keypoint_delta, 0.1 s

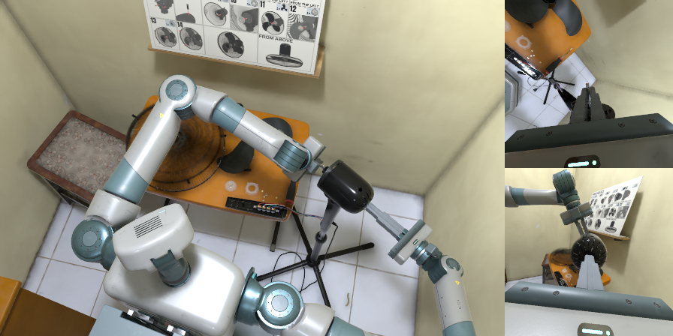R 309 1269 479, -69 3 73, 73 -1 69, 0. L 162 1276 635, 36 86 35, 62 -50 61, 7. Base. Camera 2259, -3 90 44, 100 3 0

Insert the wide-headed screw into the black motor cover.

R506500494490501491509501509 L501500499496503496504496504
